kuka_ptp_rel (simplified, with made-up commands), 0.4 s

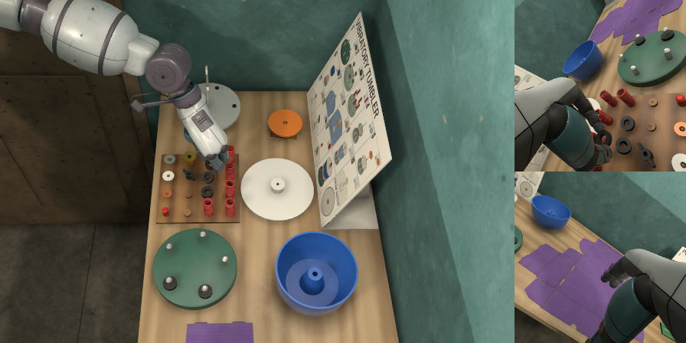R joints 54 42 -37 137 30 -104 55, 563 -148 207, 0 -1 -100, 100 0 0, 119, tips 21 -14 152, 30 130 154, 6 130 154. L joints 90 68 -86 87 104 -41 -48, 743 447 82, 11 8 -99, -61 79 0, 11, tips 22 -35 153, 24 -79 155, 9 -54 82. Torso joints 496. Base. Camera 756 -258 1098, 7 55 -83, 100 -8 3

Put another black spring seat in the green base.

R: PTP_REL {A1 0.12, A2 -0.03, A3 0.04, A4 0.06, A5 0.05, A6 -0.11, A7 0.00}
L: PTP_REL {A1 3.09, A2 -3.91, A3 -2.60, A4 5.80, A5 -10.17, A6 1.52, A7 15.00}
L: GRIP(0.0)
L: SET_middle({middle_x 0.1, middle_y -2.1, middle_z -3.7})
